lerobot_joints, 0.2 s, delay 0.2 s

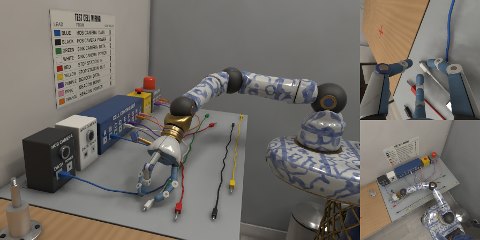R joints 10 85 82 89 100 -34 -6, 524 472 37, 11 74 -67, -9 -66 -75, 36, tips 0 -26 146, 22 13 147, -22 13 147. Torso joints 525. Base. Camera 313 1050 433, 23 -92 -32, -96 -26 7
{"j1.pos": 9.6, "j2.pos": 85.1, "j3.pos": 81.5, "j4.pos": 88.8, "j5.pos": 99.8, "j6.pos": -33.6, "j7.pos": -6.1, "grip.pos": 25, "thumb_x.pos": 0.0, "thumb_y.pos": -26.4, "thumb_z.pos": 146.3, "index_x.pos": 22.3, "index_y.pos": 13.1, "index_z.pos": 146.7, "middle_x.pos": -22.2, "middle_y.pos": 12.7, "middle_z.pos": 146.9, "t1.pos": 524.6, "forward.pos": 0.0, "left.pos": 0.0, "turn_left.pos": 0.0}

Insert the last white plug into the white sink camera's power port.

{"j1.pos": 8.8, "j2.pos": 86.3, "j3.pos": 79.5, "j4.pos": 88.6, "j5.pos": 97.9, "j6.pos": -31.4, "j7.pos": -5.1, "grip.pos": 16, "thumb_x.pos": 0.0, "thumb_y.pos": -21.1, "thumb_z.pos": 145.4, "index_x.pos": 15.5, "index_y.pos": 8.7, "index_z.pos": 144.8, "middle_x.pos": -14.5, "middle_y.pos": 8.1, "middle_z.pos": 144.9, "t1.pos": 524.6, "forward.pos": 0.0, "left.pos": 0.0, "turn_left.pos": 0.0}
